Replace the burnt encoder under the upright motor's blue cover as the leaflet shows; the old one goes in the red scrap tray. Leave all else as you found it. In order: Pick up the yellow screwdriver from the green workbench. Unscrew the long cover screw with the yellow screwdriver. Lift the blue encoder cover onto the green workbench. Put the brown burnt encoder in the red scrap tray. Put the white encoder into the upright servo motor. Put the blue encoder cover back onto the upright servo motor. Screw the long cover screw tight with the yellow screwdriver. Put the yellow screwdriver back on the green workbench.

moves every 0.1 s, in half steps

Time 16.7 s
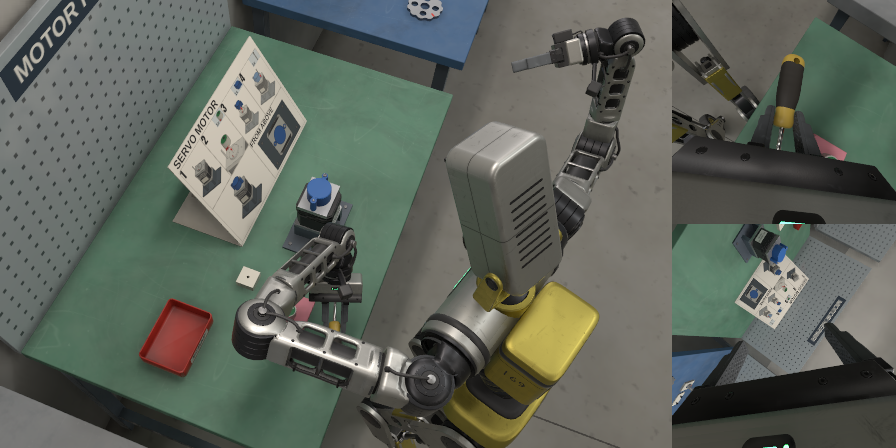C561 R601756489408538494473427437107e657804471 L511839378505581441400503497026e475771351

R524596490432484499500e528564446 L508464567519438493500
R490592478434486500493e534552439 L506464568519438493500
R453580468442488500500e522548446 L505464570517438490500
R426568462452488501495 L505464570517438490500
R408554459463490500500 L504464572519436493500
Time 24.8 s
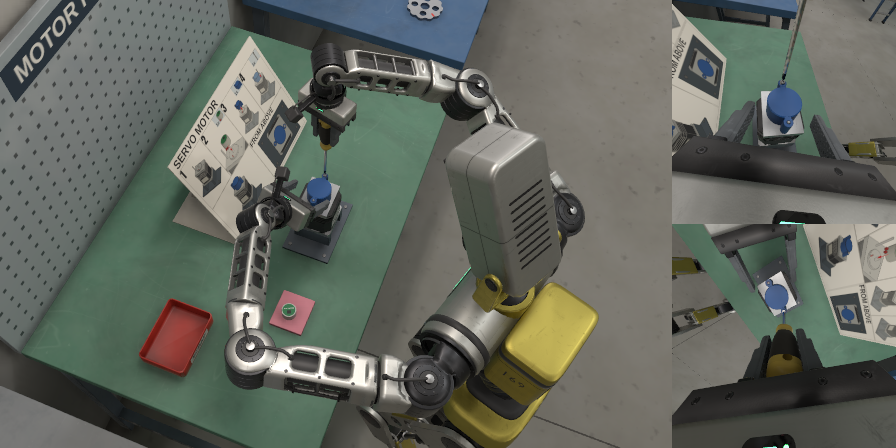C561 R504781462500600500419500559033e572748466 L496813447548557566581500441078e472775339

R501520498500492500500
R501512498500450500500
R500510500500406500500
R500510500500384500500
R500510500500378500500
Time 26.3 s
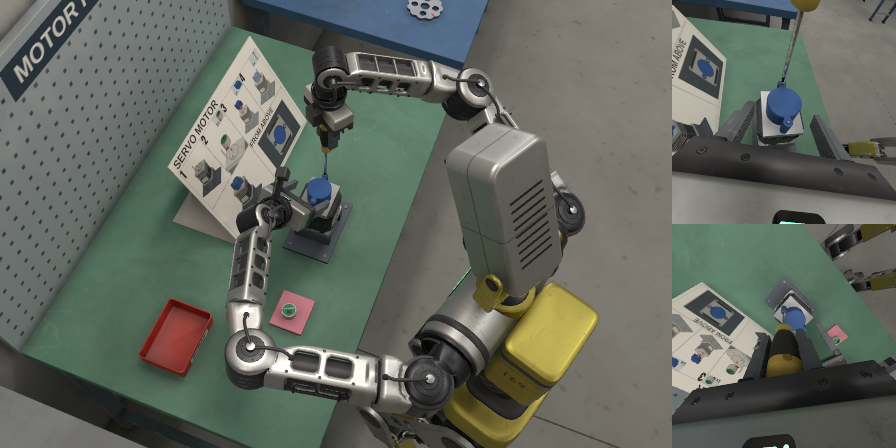C561 R505783462500600500564500424033e573750467 L496813447548557566581500441078e472774339

R498508501500378500500e502494499
R498508501500380500500
R498508501498378499500
R498508501498378499500e498506501
R498508499500378500500e500498500
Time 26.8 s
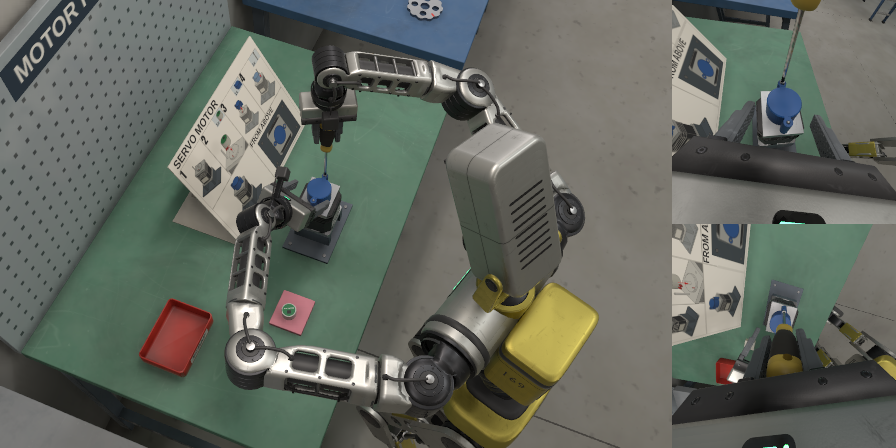C561 R504783462500600500597500524033e573749467 L496813447548557566581500441078e472775339

R496508499500378500500e500502500
R496508499498378499500
R498508499498386499500
R498508499500428500500
R498508499500472500500
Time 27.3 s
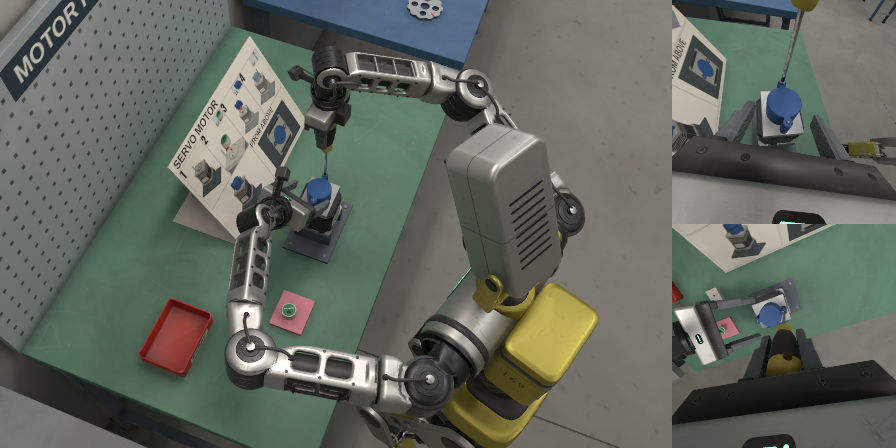C561 R504783462500600500545500590033e572750467 L496813447548557566581500441078e472775339

hold
hold
R498498499
R498488499498508499500
R500488500500550500500e504478493
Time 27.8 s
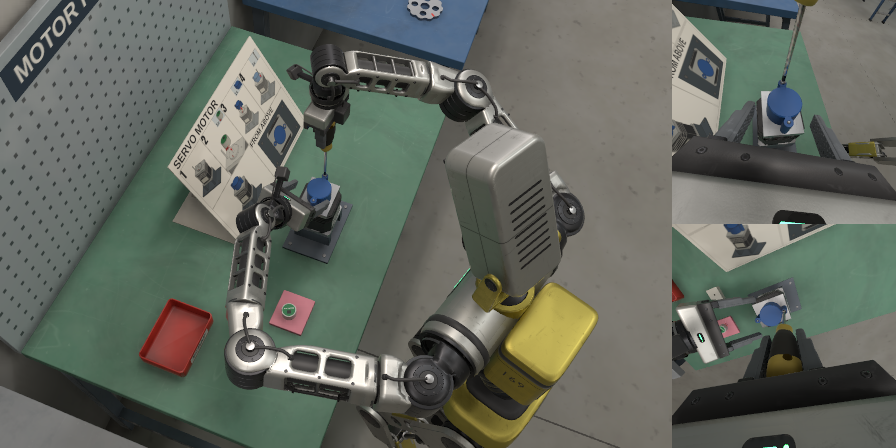C561 R504781462500600500549500587033e572750466 L496813447548557566581500441078e472775339

R502492501500594500500e508474494
R502498501500616500500e508478494
R501500502500620500500
R500500500500620500500
R502498499500620500500
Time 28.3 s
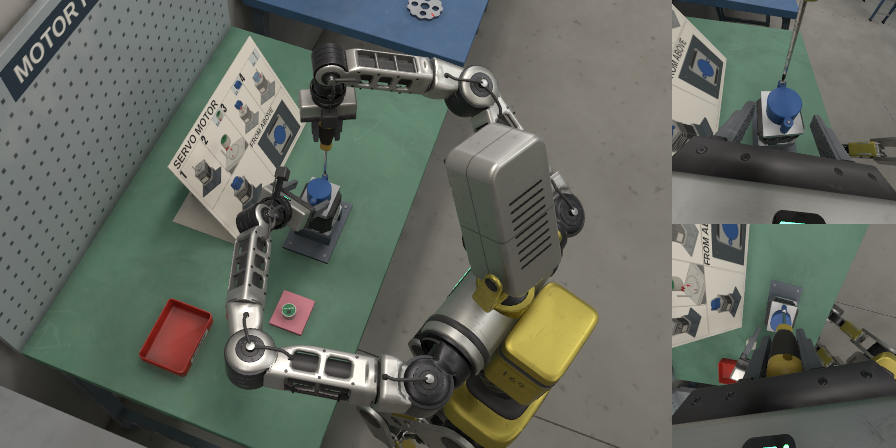C561 R504781462500600500600500499033e574745465 L496813447548557566581500441078e472774339

R502498499500620500500
R500500500500620500500
R500500500500620500500
R501500498500620500500
R501500498500620500500e507482491
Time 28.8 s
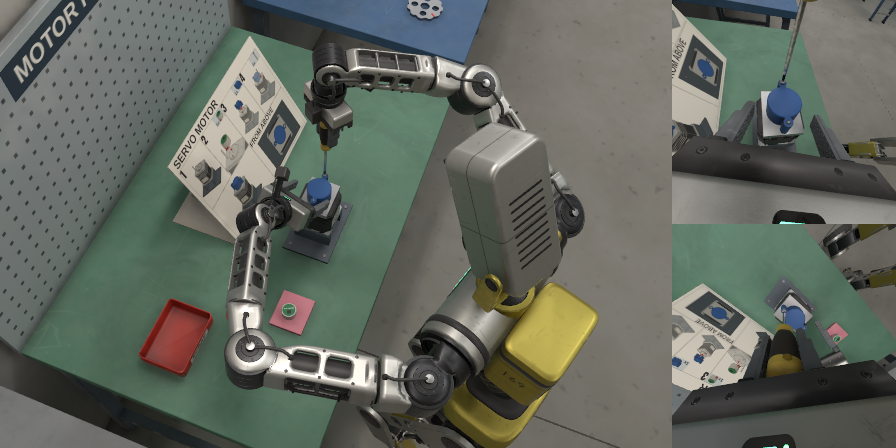C561 R504781462500600500544500410033e574743464 L496813447548557566581500441078e472774339

R501500498500622500500
R501498498500622500500
R501498498500620500500
R500500500500620500500
R498500499500620500500
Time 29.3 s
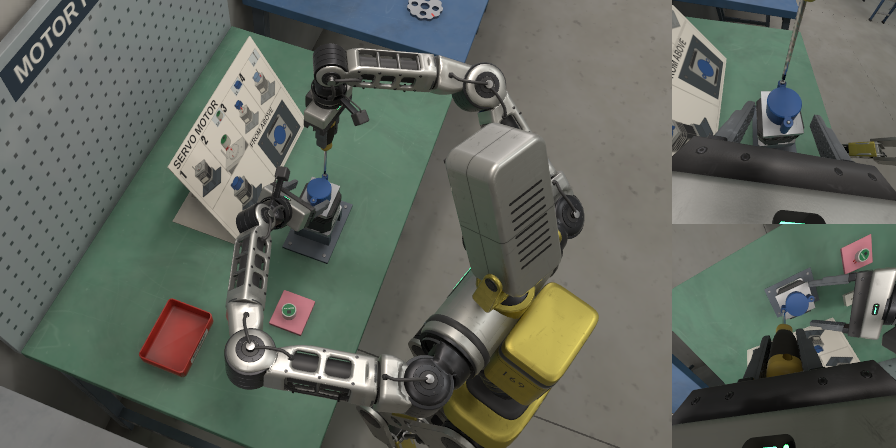C561 R504781462500600500439500421033e576739462 L496813447548557566581500441078e472774339

R498500499500620500500
R498500499501620498500
R500500500501620498500
R498498499500622500500
R500498500500622500500
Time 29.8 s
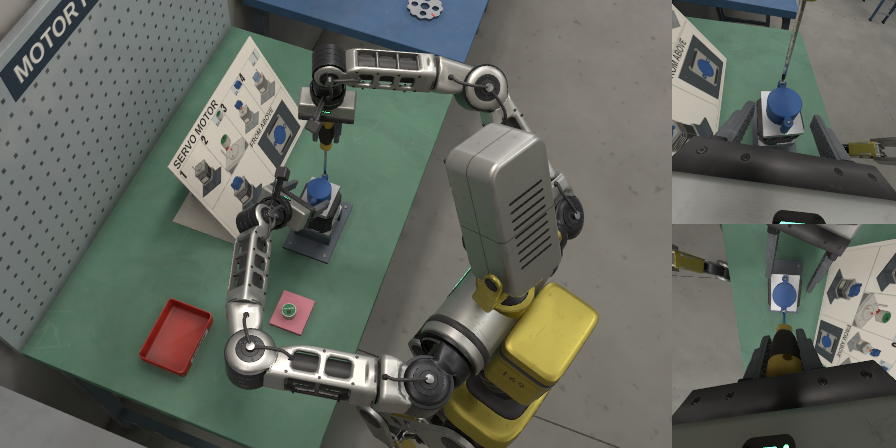C561 R504781461500600500402500520033e575736459 L496813447548557566581500441078e472774339

R500500500500612500500
R500508500500570500500
R500518500500518500500
R500514500500456500500
R500506500500406500500
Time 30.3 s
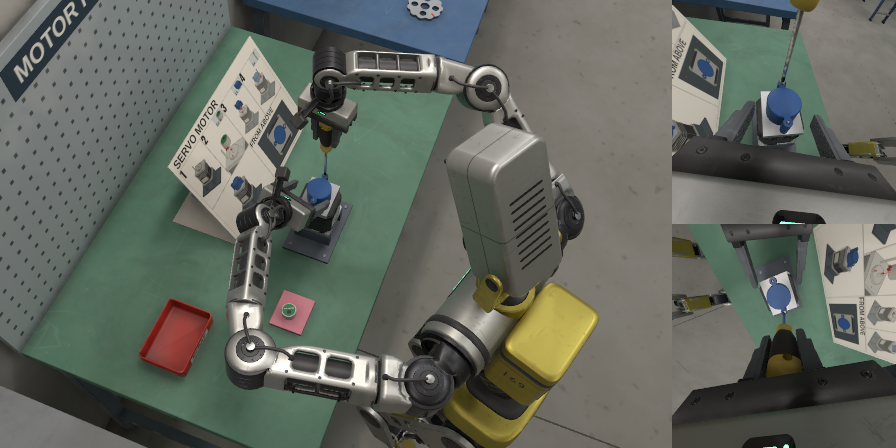C561 R504783461500600500408500538033e576735459 L496813447548557566581500441078e472774339

R500508500500382500500
R499508502500378500500e501510511
R499506502500378500500e500506506
R499506502500378500500
R499508502500378500500
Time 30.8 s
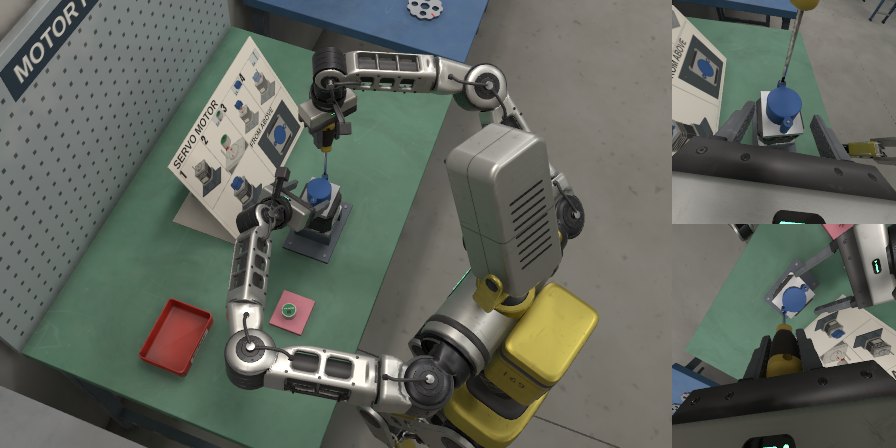C561 R504783461500600500424500435033e575738461 L496813447548557566581500441078e472774339

R499508502500376500500
R499506502500376500500
R499506502498378499500
R499506504498378501500e501512511
R499506502498376501500
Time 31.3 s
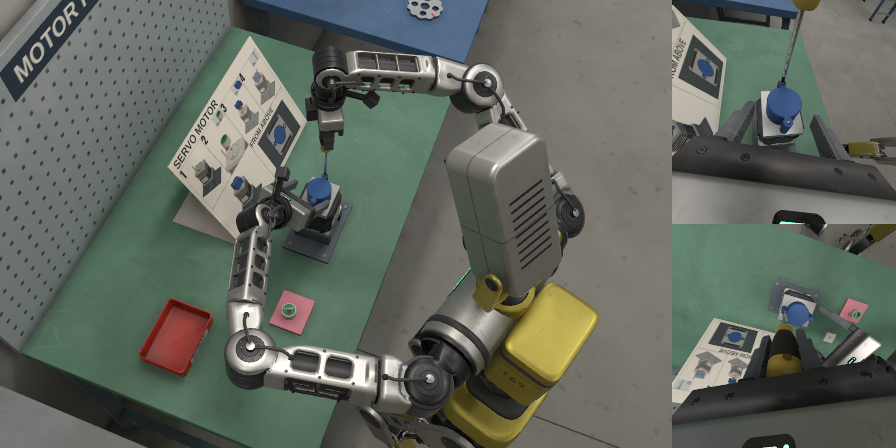C561 R505782462500600500525500403033e575741464 L496813447548557566581500441078e472774339

R499506502500376500500
R498506501500378500500
R498506501498378499500
R498506501498378499500
R498506501498376499500
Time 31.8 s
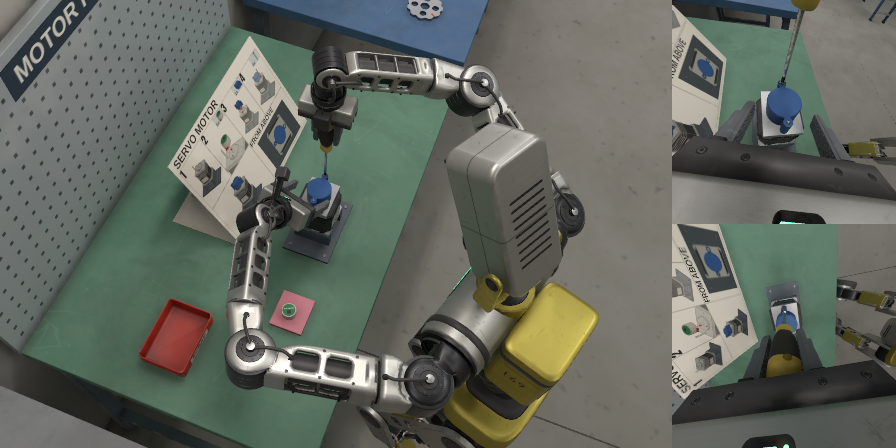C561 R504782462500600501598500479033e574745465 L496813447548557566581500441078e472774339

R498506501498376499500
R498506501498378499500e499510504
R498506499498378499500
R498506499500376500500
R498506499500384500500
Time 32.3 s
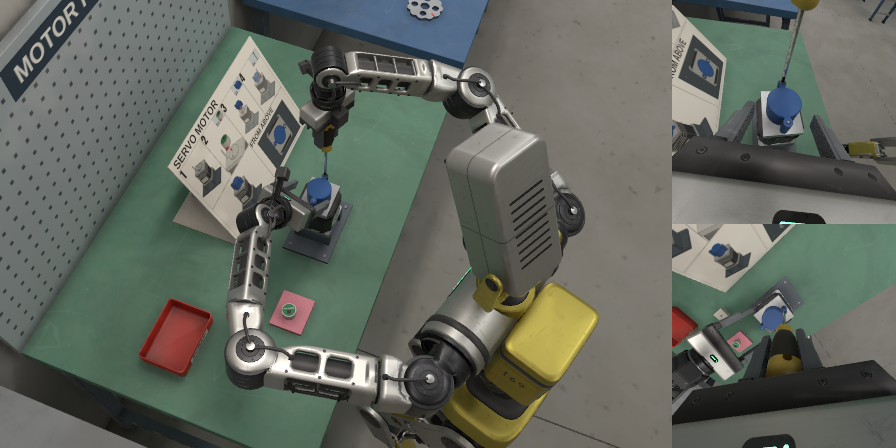C561 R504782462500600501562500578033e573748466 L496813447548557566581500441078e472774339

R500508500498426499500
hold
hold
hold
R498498499
R498488499500506500500
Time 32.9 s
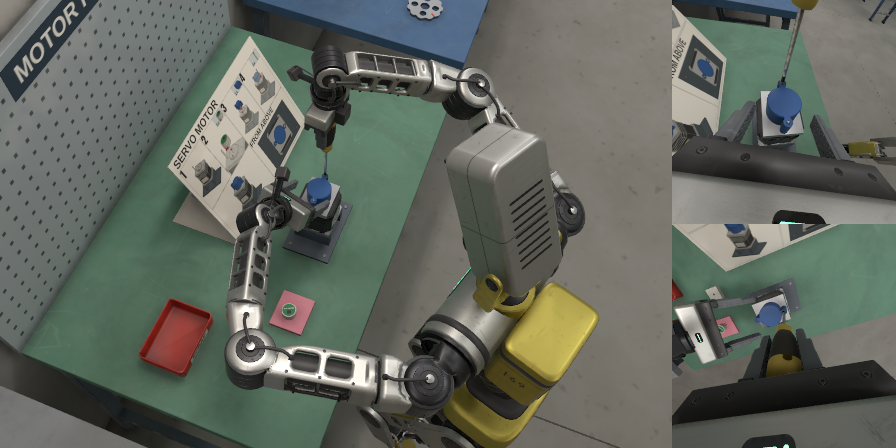C561 R504782462500600500544500590033e573749466 L496813447548557566581500441078e472774339

R500488500500548500500
R502492501500592500500
R502498501500616500500e505486495
R502500501500620500500
R502500501500620500500
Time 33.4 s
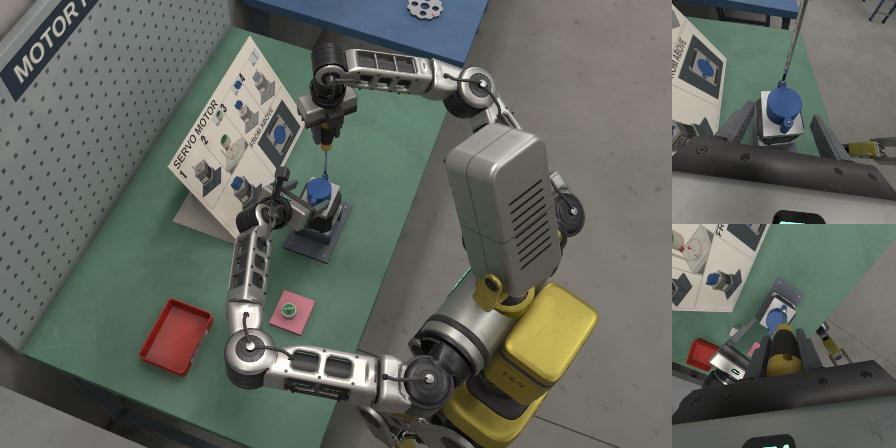C561 R504781462500600500595500532033e573746465 L496813447548557566581500441078e472775339

R500498500499620502500
R500498500499620502500
R502500501500620500500
R502500499500620500500e504484493
R501500498500622500500
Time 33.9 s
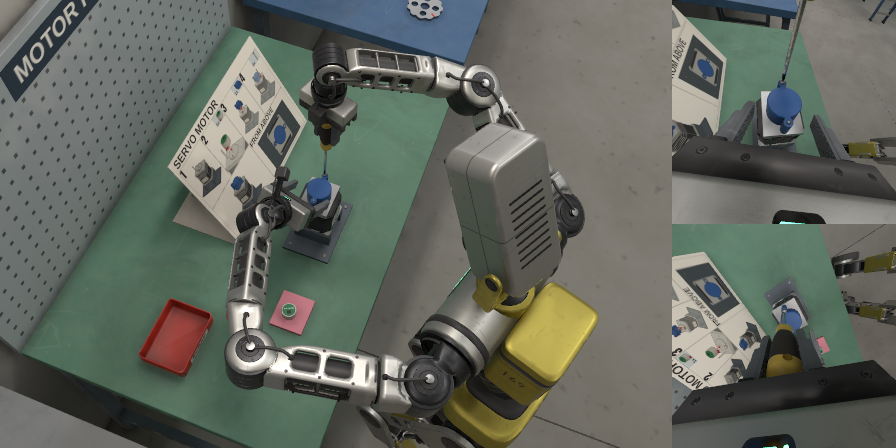C561 R504781462500600500571500430033e574743464 L496813447548557566581500441078e472775339

R501500498500622500500
R501500498500620500500
R501500498500620500500
R501498498500620500500e503482490
R498498499500620500500
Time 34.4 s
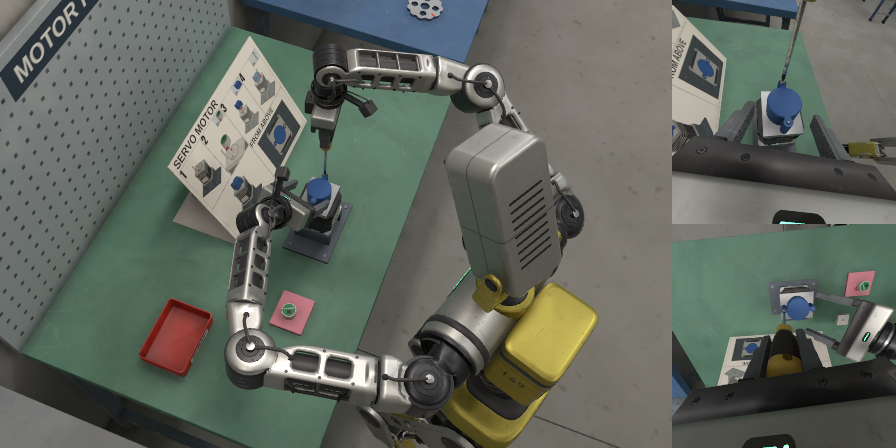C561 R504781462500600500468500405033e575740462 L496813447548557566581500441078e472775339

R498500499500620500500
R498500499500620500500
R500500500500622500500
R500500500500622500500e502482484
R500498500500620500500
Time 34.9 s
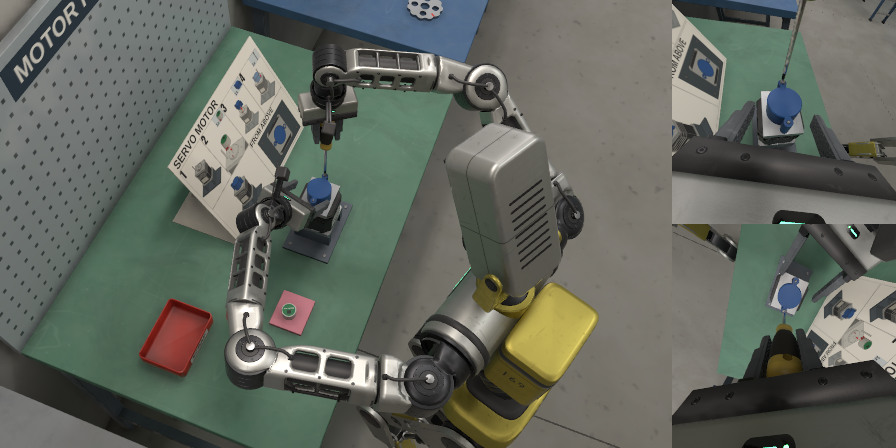C561 R504781461500600500401500486033e576736459 L496813447548557566581500441078e472775339

R498498499500620500500
R498500499500612500500
R500510500500572500500
R500516500500518500500
R500514500500454500500
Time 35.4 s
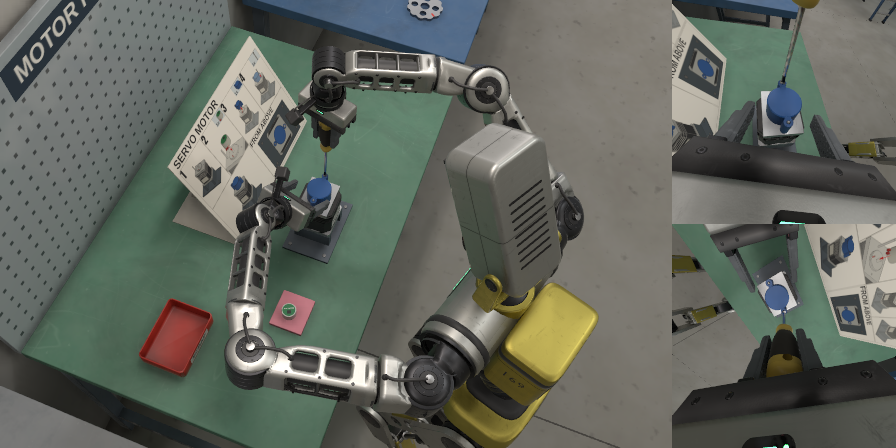C561 R504782461500600500418500557033e576734457 L496813447548557566581500441078e472775339

R500508500500406500500
R499508502500384500500
R501508502500378500500
R501506502500378500500e501512513
R499506502500378500500
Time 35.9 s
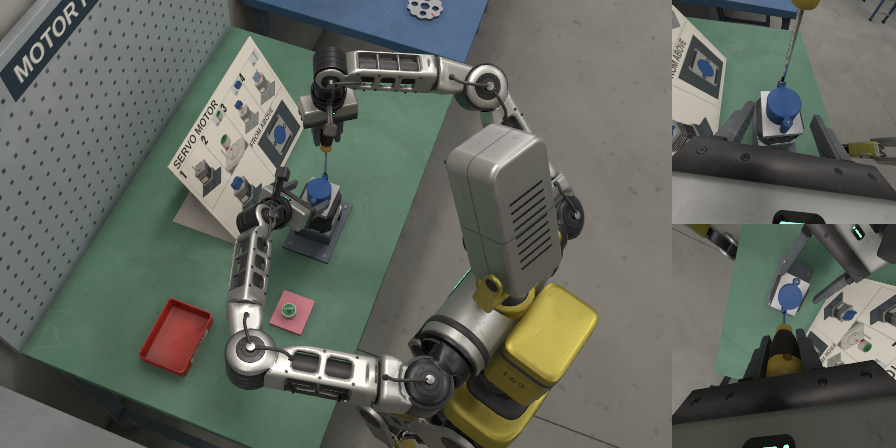C561 R504782461500600500407500463033e576737461 L496813447548557566581500441078e472775339

R499506502500376500500
R499508502500376500500
R499506502500378500500
R499506502500378500500
R499506504498378499500
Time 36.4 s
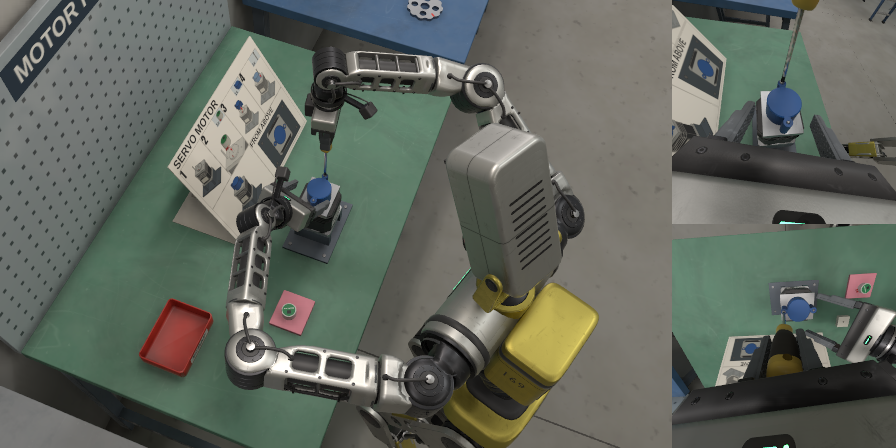C561 R505782461500600501492501400033e575741463 L496813447548557566581500441078e472775339

R499506504498378501500e501512511
R499506502498376501500
R498506501500376500500
R498506501500378500500
R498506501500378500500
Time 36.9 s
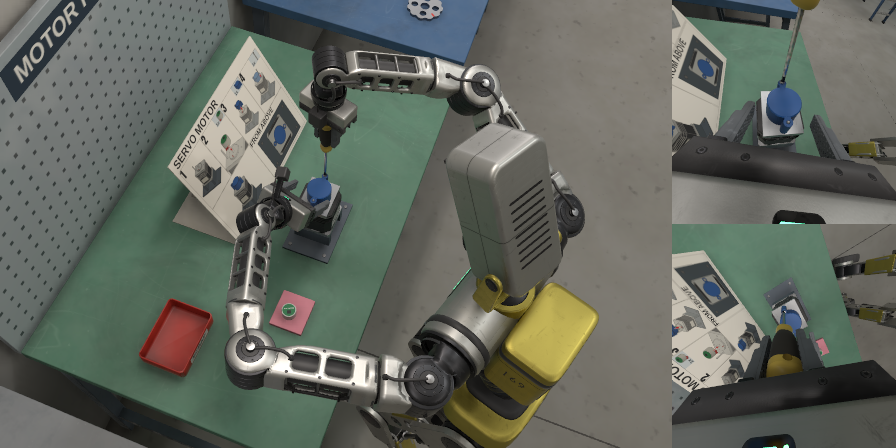C561 R504782462500600500586500448033e574744465 L496813447548557566581500441078e472774339

R498506501498376499500
R498506501498376499500
R498506499500378500500e499510504
R498506499500378500500
R498506499498378499500
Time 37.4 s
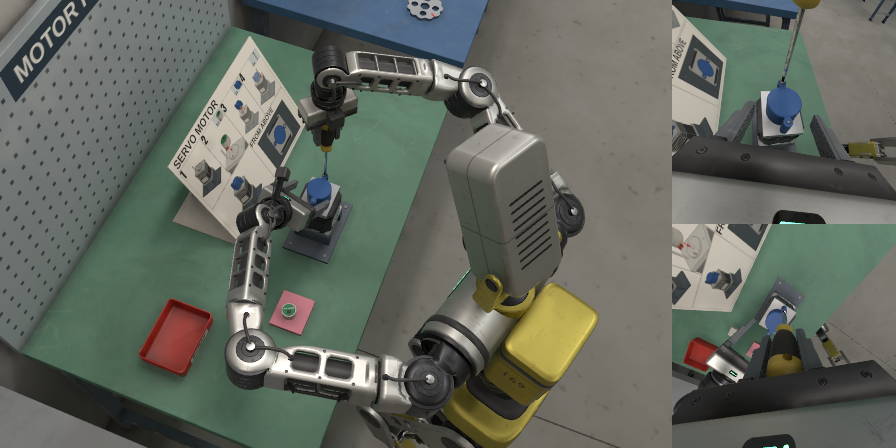C561 R504782462500600501584500554033e573747466 L496813447548557566581500441078e472775339

R498506499498386499500
R498506499500426500500
R498508499500470500500
hold
hold
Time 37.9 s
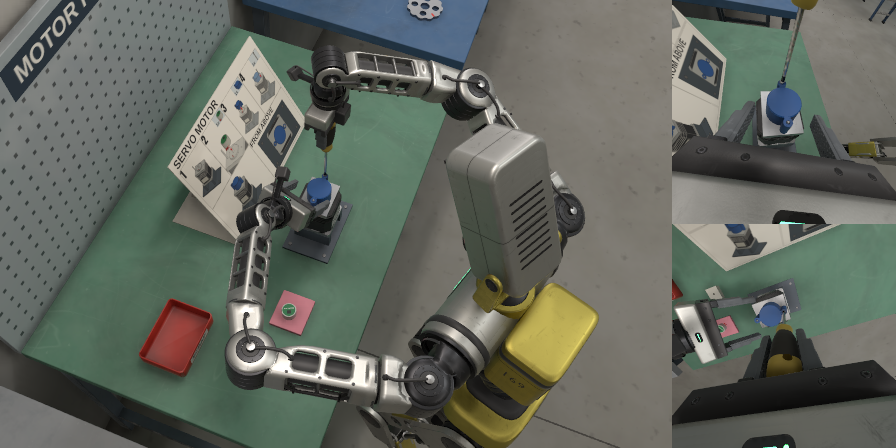C561 R504782462500600500544500590033e573749466 L496813447548557566581500441078e472775339

R500498500
R500488500500508500500
R500488500500548500500
R500494500500592500500
R500498500500616500500e507486496
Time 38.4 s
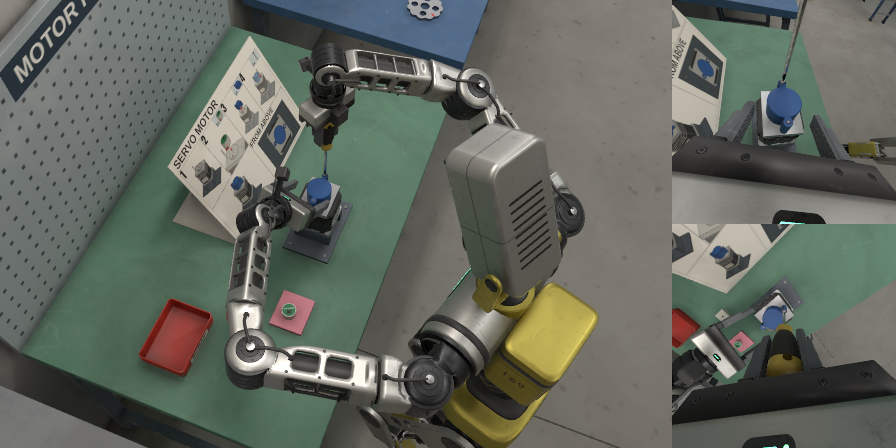C561 R504781462500600500579500561033e572748465 L496813447548557566581500441078e472775339

R502498501500620500500
R502498501500620500500
R502500501499620502500
R502500501499620502500
R502500501500622500500
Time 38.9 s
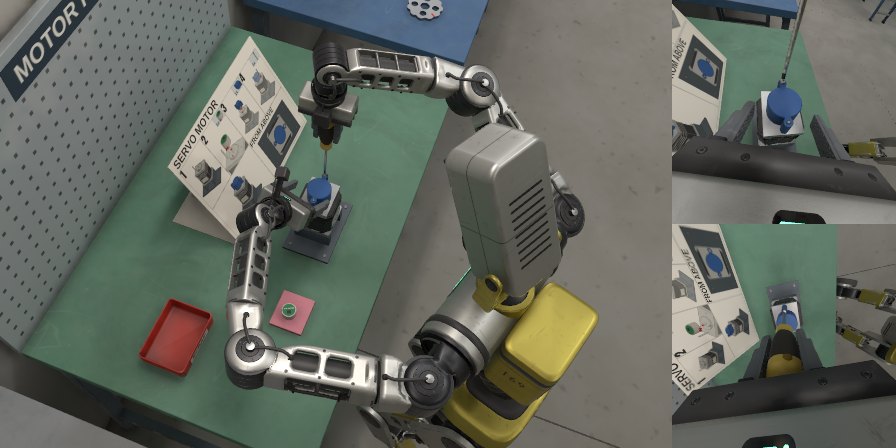C561 R504781462500600500590500457033e574745465 L496813447548557566581500441078e472775339

R501500498498622499500e504484493
R501500498500620500500
R501498498500620500500
R501498498500620500500
R501500498500620500500
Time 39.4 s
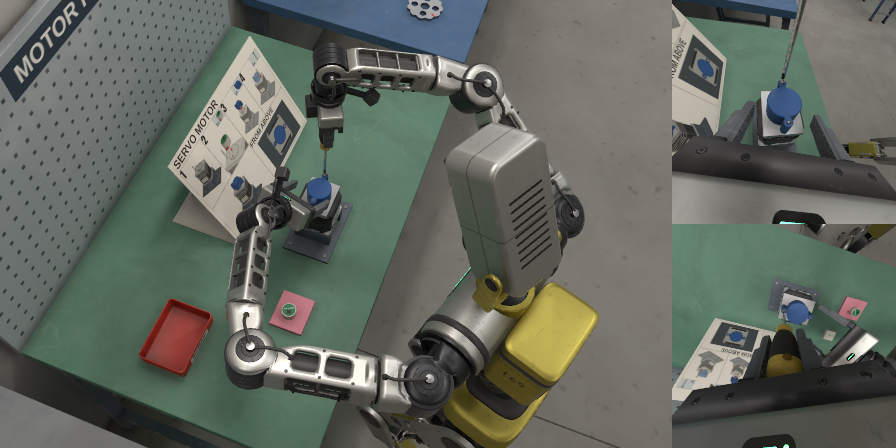C561 R504781462500600500501500400033e575741463 L496813447548557566581500441078e472774339

R501500498500620500500
R498500499500620500500e503482488
R498498499500622500500
R498500499500622500500
R498500499500620500500
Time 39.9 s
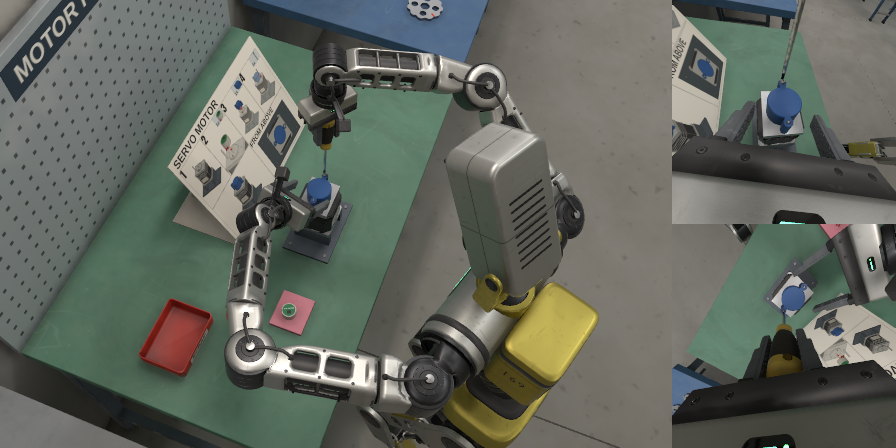C561 R504781461500600500411500455033e575737461 L496813447548557566581500441078e472774339

R500500500500620500500
R500498500500620500500
R500498500500620500500e499484483
R498502499500612500500
R498510499500572500500
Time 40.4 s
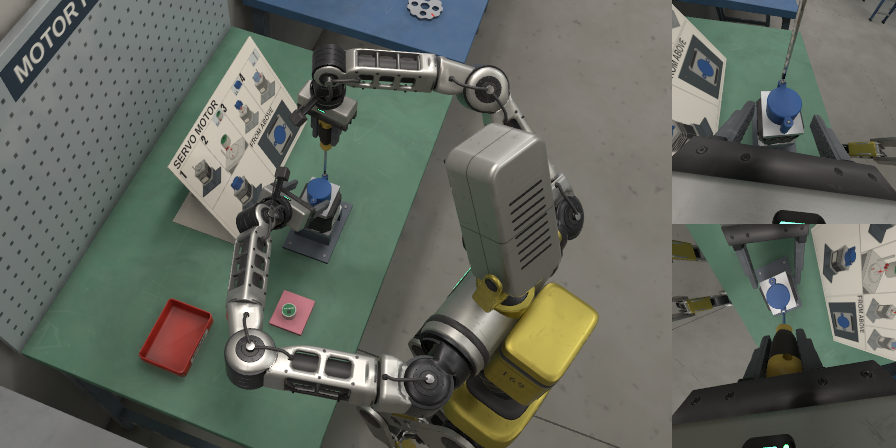C561 R504781461500600500416500554033e576734457 L496813447548557566581500441078e472775339

R500516500500520500500
R502512501500456500500
R500508500500406500500
R499506502501382498500
R501508502500378500500
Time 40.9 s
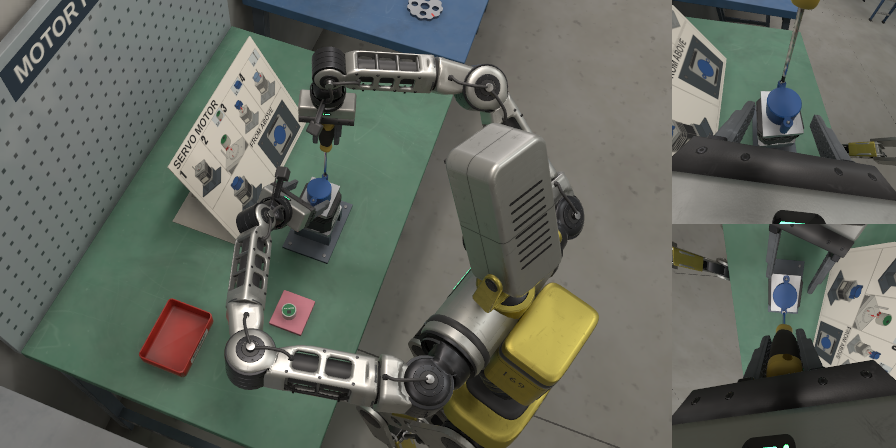C561 R504782461500600500400500495033e575736459 L496813447548557566581500441078e472775339

R501506502500378500500e502512513
R501506502500376500500
R499506502500376500500
R499508502500378500500
R499506502500378500500
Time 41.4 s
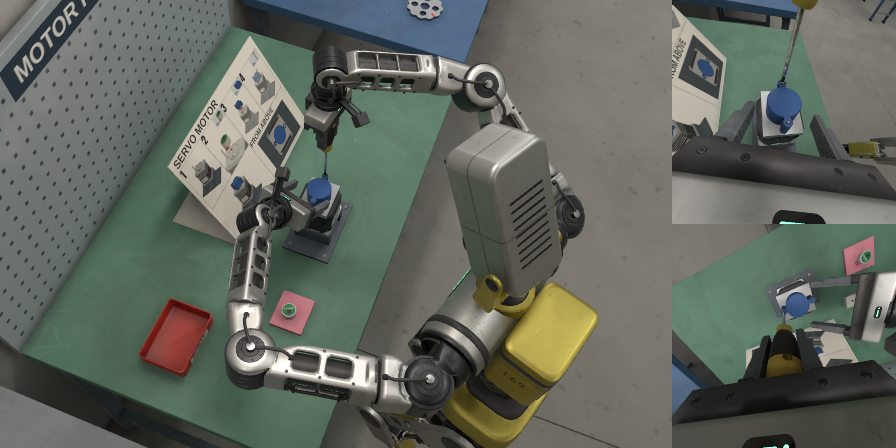C561 R505782461500600500460500408033e575740462 L496813447548557566581500441078e472774339

R499506502500378500500
R499506504498378499500
R499506504498376501500e500512508
R499506502499376502500
R498506501499378502500
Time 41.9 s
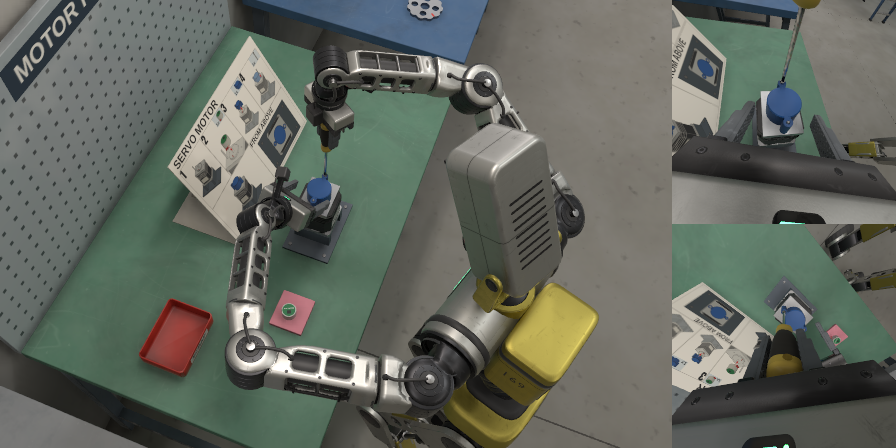C561 R505782462500600501564501423033e575743464 L496813447548557566581500441078e472775339

R496506501500378500500
R496506501498378499500
R498506501498376499500
R498506499498376499500
R498506499500378500500
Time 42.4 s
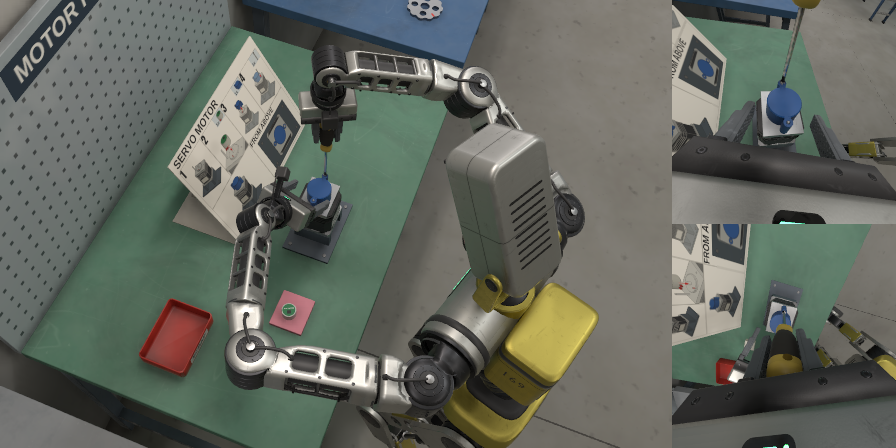C561 R504782462500600501597500524033e573747466 L496813447548557566581500441078e472775339

R498506499498378499500e499508504
R498506499498378499500
R498506499498384499500
R498506499500426500500
R498508499500472500500
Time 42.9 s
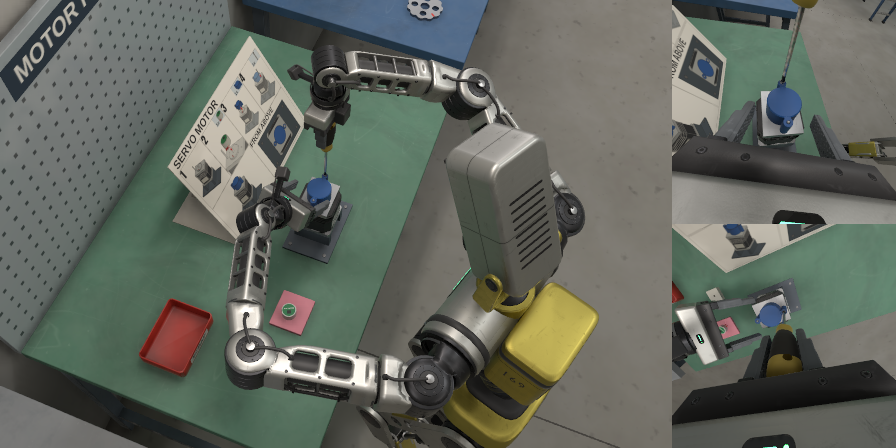C561 R504782462500600500545500589033e573748466 L496813447548557566581500441078e472774339

R500508500500494500500
hold
R500506500
R498498499
R498488499498506499500
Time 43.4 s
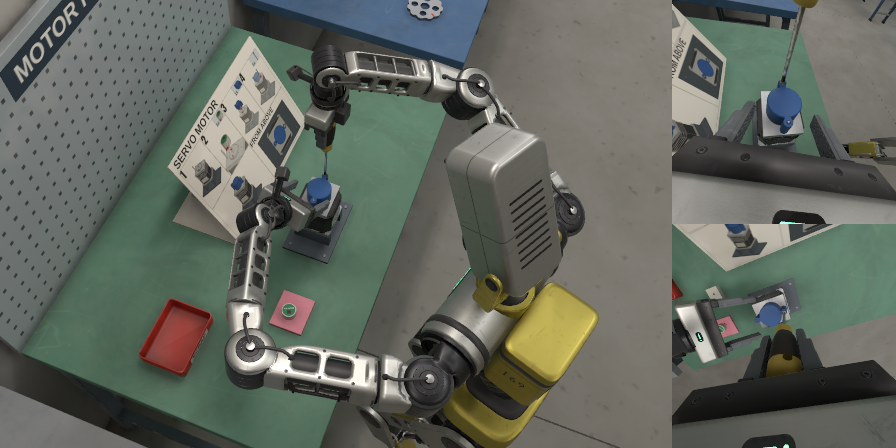C561 R504782462500600500544500590033e573748466 L496813447548557566581500441078e472775339

R500488500498548499500
R502494501500594500500
R502498501500616500500
R502498501500620500500
R502500501500620500500e505486495
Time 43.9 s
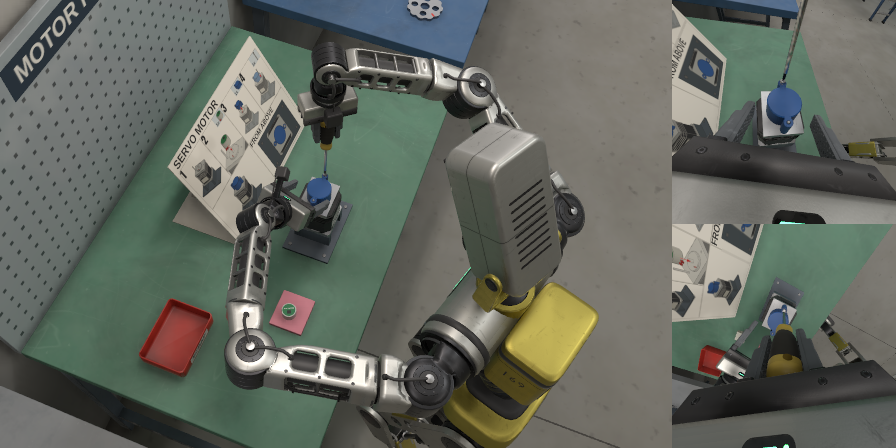C561 R504781462500600500598500522033e573747465 L496813447548557566581500441078e472774339

R502500501500620500500
R500498500500620500500
R501500498500620500500
R501500498500622500500
R502498501500622500500
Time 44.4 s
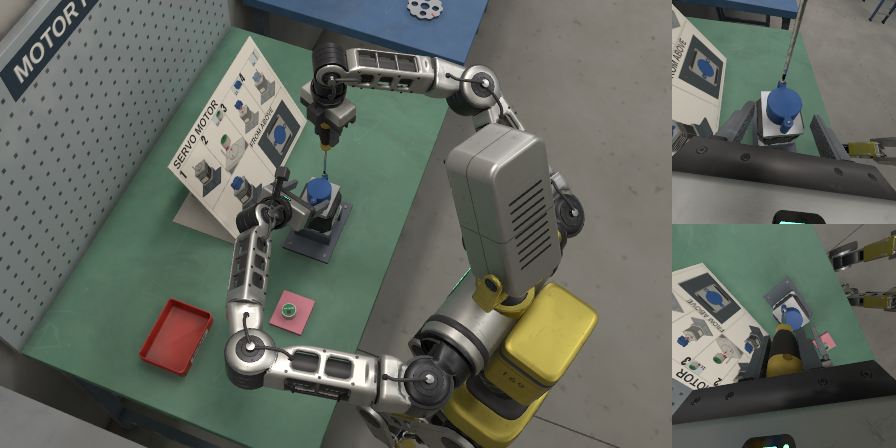C561 R504780462500600500563500422033e574744464 L496813447548557566581500441078e472775339

R500498500500620500500e506482493
R501500498500620500500
R501500498500620500500
R500500500500620500500
R498500499500620500500
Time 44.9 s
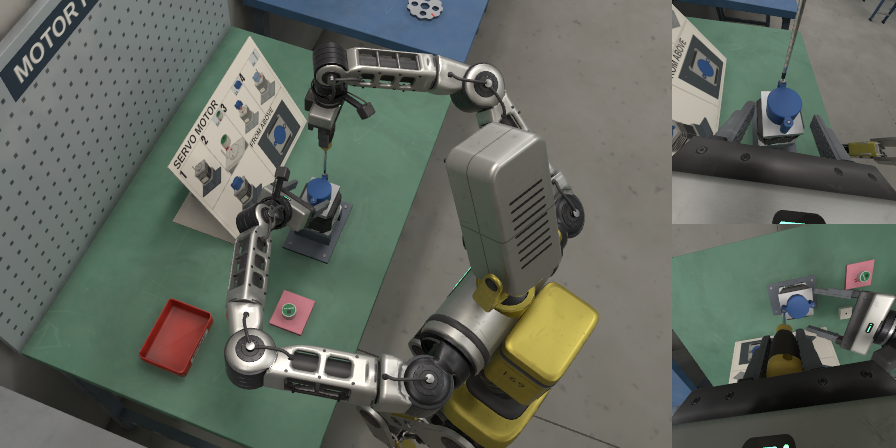C561 R504781462500600500458500409033e575740463 L496813447548557566581500441078e472774339

R499500498500622500500
R501500498500622500500e502482486
R500498500500620500500
R498498499500620500500
R498500499500620500500
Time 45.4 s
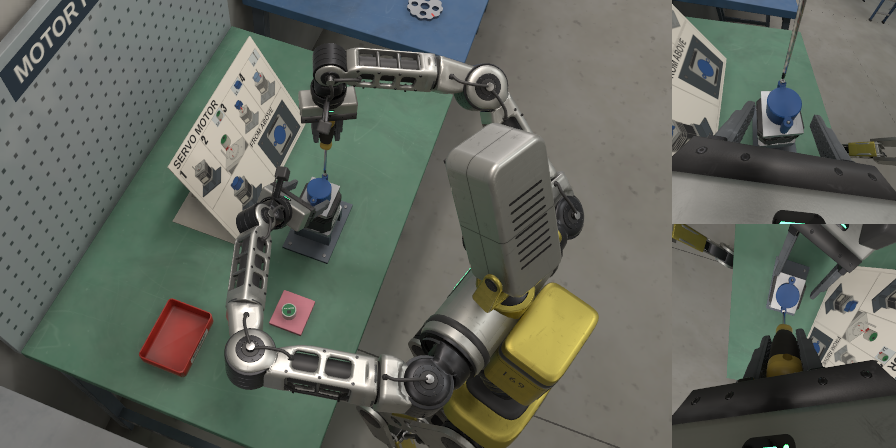C561 R504781461500600500400500497033e576736460 L496813447548557566581500441078e472775339

R498500499500620500500
R500500500500612500500
R500508500500572500500
R500518500500518500500
R500514500500456500500
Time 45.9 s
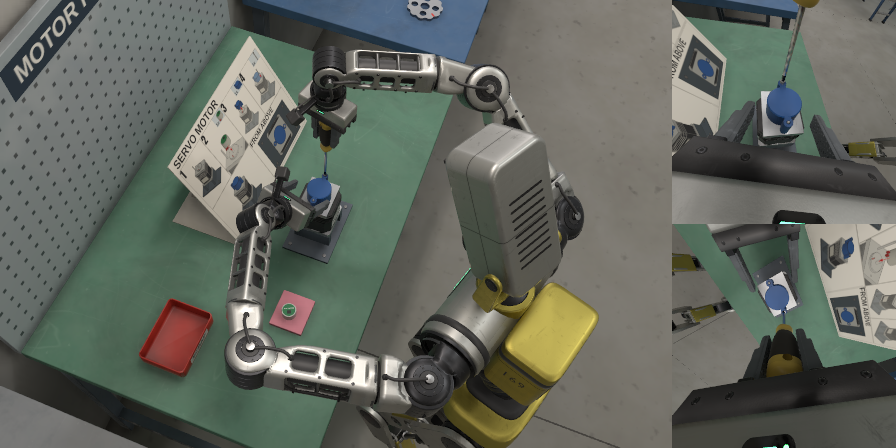C561 R504782461500600500415500553033e576734458 L496813447548557566581500441078e472775339

R500508500500406500500e499510510
R499506502501382498500e499512510
R499506502500378500500
R501506502500378500500
R501506502500378500500
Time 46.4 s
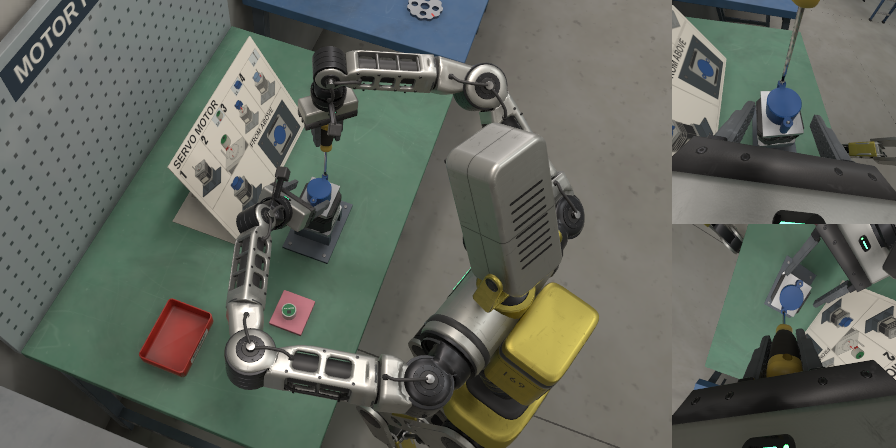C561 R504782461500600500412500453033e576737461 L496813447548557566581500441078e472774339

R499506502500376500500
R499506502500376500500
R499506504500378500500
R499506504498378501500e499514510
R499506504498378501500
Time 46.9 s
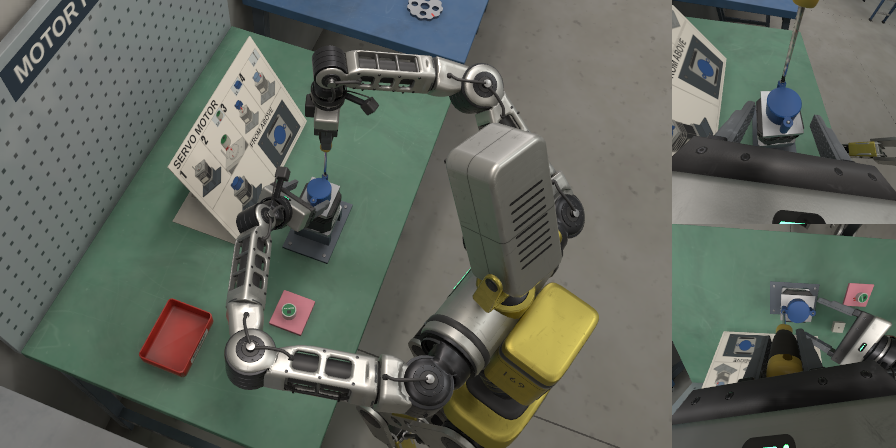C561 R505782462501600500503500400033e575741463 L496813447548557566581500441078e472774339

R499506502499376502500
R498506501499376502500
R498506501500378500500
R498506501498378499500
R498506501498376499500e499510504
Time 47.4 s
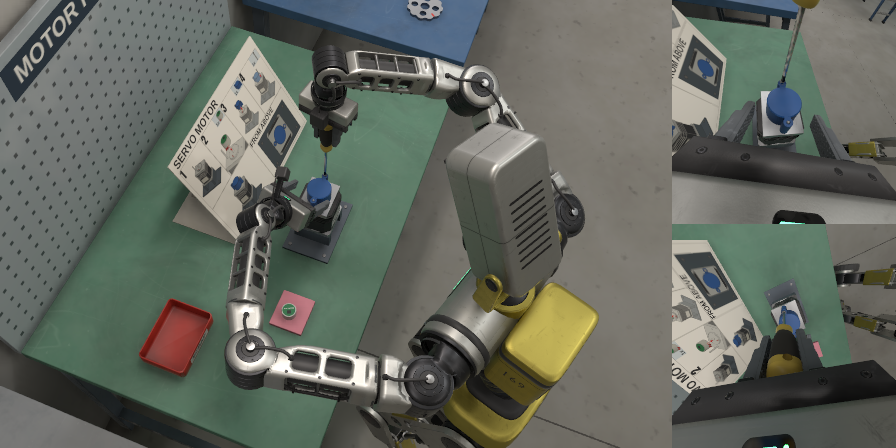C561 R504782462500600501591500458033e574745465 L496813447548557566581500441078e472774339

R498506501498376499500
R498506499498378499500
R498506499500378500500
R498506499498376499500
R498506499498376499500
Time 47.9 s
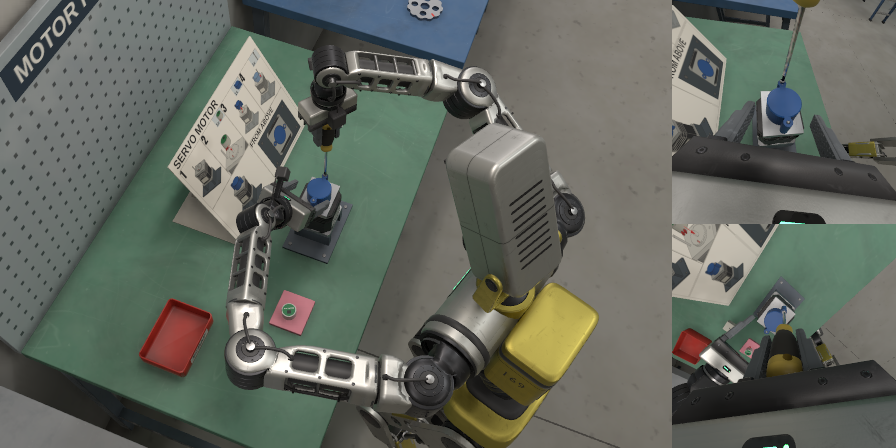C561 R504782462500600500578500563033e573747466 L496813447548557566581500441078e472775339

R498506499498386499500
R498506499500426500500
hold
hold
R500508500498498499500
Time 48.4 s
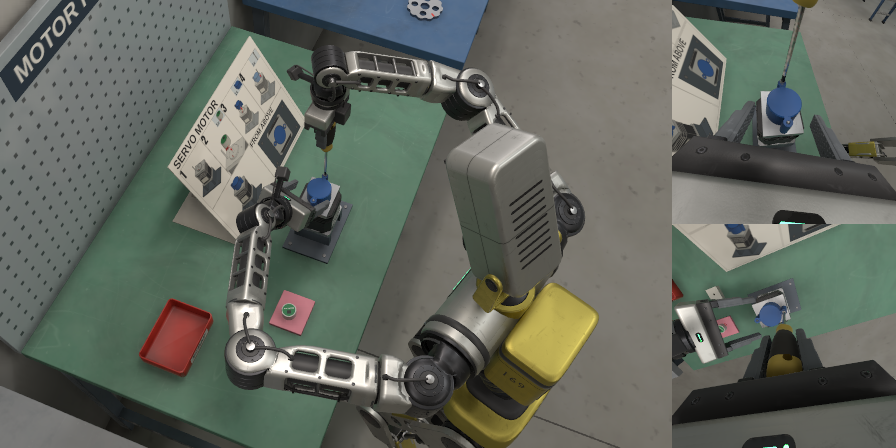C561 R504782462500600500544500590033e573749466 L496813447548557566581500441078e472775339

hold
R500506500
R498498499
R498488499500506500500
R500488500500548500500
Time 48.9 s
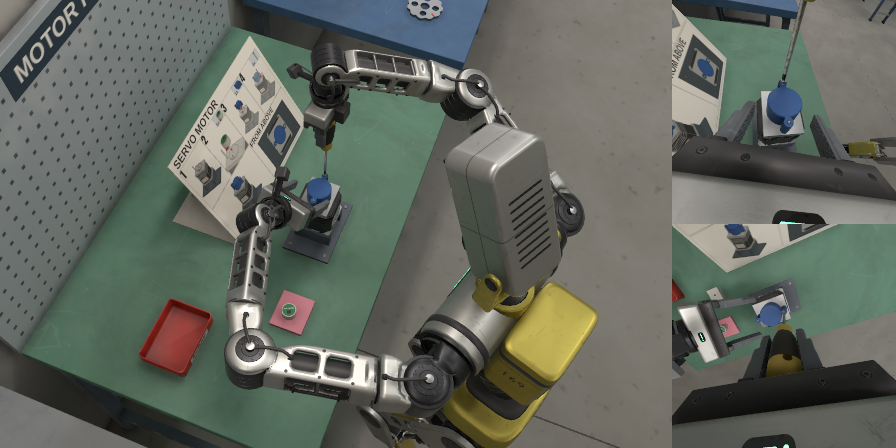C561 R504781462500600500549500587033e572749466 L496813447548557566581500441078e472775339

R502492501500594500500e504486495
R502498501500616500500e505484495
R502498501500620500500
R502500501500620500500
R502500501500620500500
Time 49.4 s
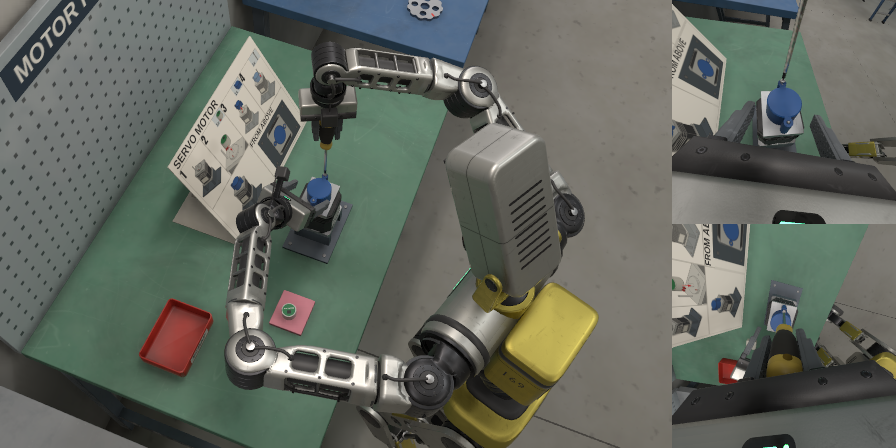C561 R504780462500600500600500500033e573746465 L496813447548557566581500441078e472775339

R501500498499620502500
R501500498500620500500
R502500499500622500500
R501500498500622500500e506482493
R500498500500620500500
